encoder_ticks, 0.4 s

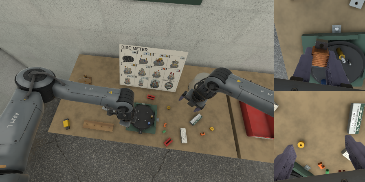R joints 84 44 -109 95 -68 -6 -6, 480 -270 138, 0 0 -100, -56 -83 0, 94. L joints 77 21 -109 109 -71 -19 74, 345 72 106, 0 0 -100, 98 -22 0, 28. Torso joints 546. Base. Head 7 66. Camera 219 7 836, 40 5 -91, 12 -99 0
3009,2553,813,3124,1277,1983,1979,94,2921,2291,810,3287,1238,1829,2886,28,546,0,0,2048,2128,2799

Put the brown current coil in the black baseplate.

3008,2553,814,3125,1277,1983,1980,94,2933,2142,794,3150,1261,1883,3039,23,546,0,0,2048,2128,2799
